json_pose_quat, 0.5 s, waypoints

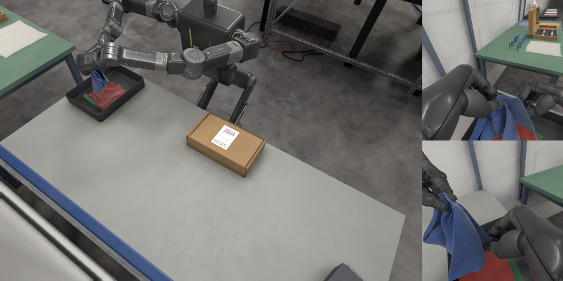R 496 -335 996, 52 48 -70, 74 -67 9, 0, tips 15 38 125, 22 50 126, 2 48 126, -13 47 122, -28 49 109. L 539 -286 1088, -30 -51 -81, -69 70 -18, 0, tips 16 -36 126, 21 -52 126, 4 -51 125, -13 -47 121, -27 -49 109. Base. Camera 1081 671 1883, -51 -31 -80, -55 83 3
{"right": {"position": [0.496, -0.335, 0.996], "rotation": [0.117, -0.837, -0.389, -0.368], "gripper": 0.000, "thumb": [0.015, 0.038, 0.125], "index": [0.022, 0.050, 0.126], "middle": [0.002, 0.048, 0.126], "ring": [-0.013, 0.047, 0.122], "little": [-0.028, 0.049, 0.109]}, "left": {"position": [0.539, -0.286, 1.088], "rotation": [0.243, 0.335, -0.890, 0.192], "gripper": 0.000, "thumb": [0.016, -0.036, 0.126], "index": [0.021, -0.052, 0.126], "middle": [0.004, -0.051, 0.125], "ring": [-0.013, -0.047, 0.121], "little": [-0.027, -0.049, 0.109]}, "base": [0.000, 0.000, 0.000]}

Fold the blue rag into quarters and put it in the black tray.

{"right": {"position": [0.495, -0.337, 1.008], "rotation": [0.114, -0.832, -0.412, -0.353], "thumb": [0.019, 0.072, 0.108], "index": [0.019, 0.031, 0.117], "middle": [0.005, 0.038, 0.121]}, "left": {"position": [0.535, -0.285, 1.093], "rotation": [0.252, 0.347, -0.881, 0.198], "thumb": [0.020, -0.073, 0.107], "index": [0.019, -0.030, 0.117], "middle": [0.005, -0.042, 0.120]}}
